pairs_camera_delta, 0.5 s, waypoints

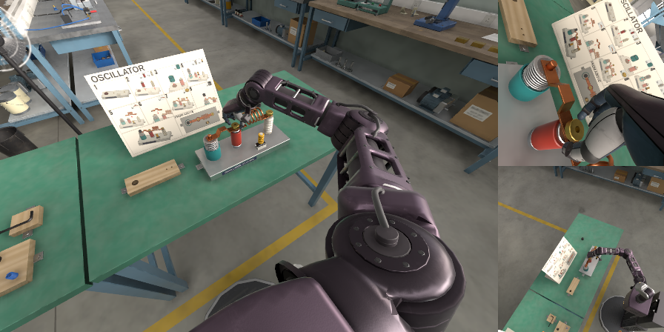R -50 -147 659, 8 48 87, -89 -35 28, 22, tips 13 15 105, 13 63 105, 6 36 62, -8 34 56, -18 33 50. Base. Head -32 52. Camera 1405, 0 -61 -79

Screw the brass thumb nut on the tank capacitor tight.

position x=+0 y=+0 z=+1 rotation rx=-9.2 ry=-10.1 rz=-7.6 grip=-1 thumb thumb_x=+0 thumb_y=-1 thumb_z=+0 index index_x=+0 index_y=+0 index_z=+0 middle middle_x=+0 middle_y=+0 middle_z=+0 ring ring_x=+0 ring_y=+0 ring_z=+0 little little_x=+0 little_y=+0 little_z=-1 | base forward=+0 left=+0 turn_left=+0.0
